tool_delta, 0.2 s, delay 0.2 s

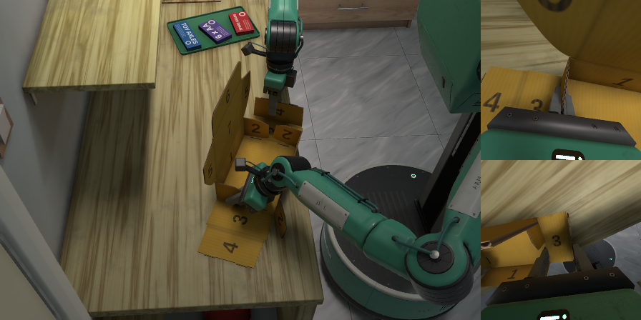R 97 962 969, -3 100 -9, 31 9 95, 50. L -16 1030 706, -62 76 18, 28 0 96, 2. Base. Camera 1048, 0 78 63, 100 0 0

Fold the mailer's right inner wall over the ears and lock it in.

R501550509501500500482 L485501516500499499498 B500500500
